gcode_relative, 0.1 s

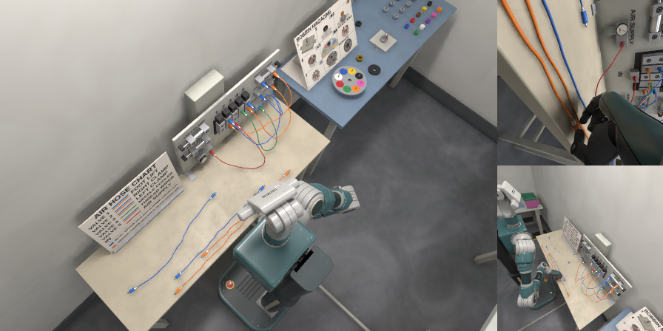R 222 -230 11, -3 -64 -77, 100 -6 1, 1, tips 18 37 106, 18 63 108, 6 43 74, -9 40 66, -21 39 60. Base. Camera -30 269 1702, 23 -31 -92, -73 -68 4

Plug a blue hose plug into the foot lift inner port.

G91 G1 X0.0 Y0.0 Z0.0 A0.0 B0.0 C0.0 S0.0
M100 (thumb) 0.0 1.1 0.2
M100 (index) 0.5 -3.4 0.7
